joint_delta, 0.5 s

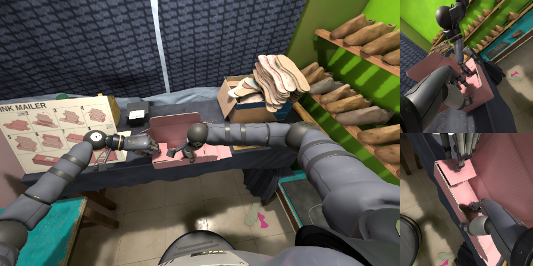R joints 63 27 -88 103 48 -75 53, 463 -36 782, -26 -16 -95, 86 41 -30, 51, tips 19 41 125, 21 105 124, 2 111 121, -12 107 122, -28 104 102. L joints 34 40 -43 87 106 -62 -76, 506 121 815, 9 -39 -92, 1 92 -39, 15, tips 15 -26 125, 14 -69 126, 6 -44 74, -10 -40 66, -22 -39 59. Torso joints 668. Base. Head -10 50. Camera 123 -13 1375, 64 -11 -76, -17 -98 0

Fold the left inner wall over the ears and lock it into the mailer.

R497492497475530497480485t500503499i500500500m502498503r500500500l500500500 L576493406539337488655485t501491498i502508498m500500498r500500498l501500499 T499
